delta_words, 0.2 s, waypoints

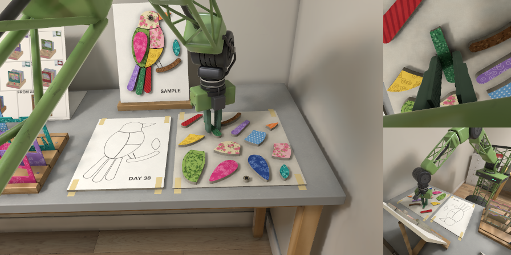R 38 504 727, 0 100 0, 93 0 37, 18. Camera 503, -2 56 83, 100 4 0

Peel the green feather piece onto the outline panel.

R right 1 close 7
